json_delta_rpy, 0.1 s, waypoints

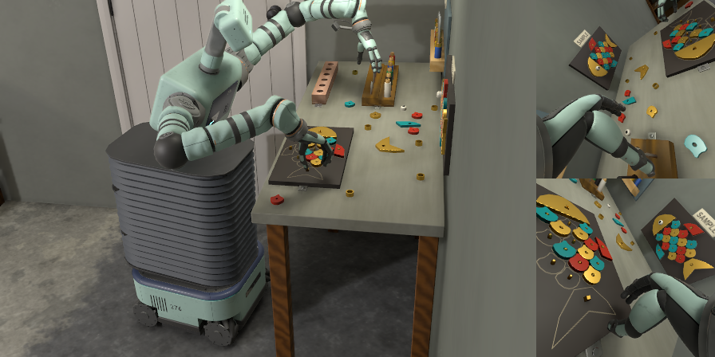R 579 -251 60, 2 -1 -100, 75 66 1, 39, tips 12 14 104, 18 65 105, 4 65 105. L 579 299 144, 0 0 -100, -76 65 0, 81, tips 13 10 103, 18 -89 104, 3 -90 105. Base. Camera 1097 -1693 897, -36 79 -50, 92 38 -6

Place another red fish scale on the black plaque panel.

{"right": {"position": {"x": -35.0, "y": -64.3, "z": 0.4}, "rotation": {"roll": 0.9, "pitch": 1.2, "yaw": 6.5}, "thumb": {"thumb_x": 0.1, "thumb_y": -0.2, "thumb_z": 0.0}, "index": {"index_x": 0.0, "index_y": 0.1, "index_z": 0.0}, "middle": {"middle_x": 0.0, "middle_y": 0.1, "middle_z": 0.0}}, "left": {"position": {"x": 0.6, "y": 0.6, "z": -0.6}, "rotation": {"roll": -0.1, "pitch": 0.4, "yaw": 0.3}}, "base": {"forward": -0.3, "left": 0.6, "turn_left": 0.0}}
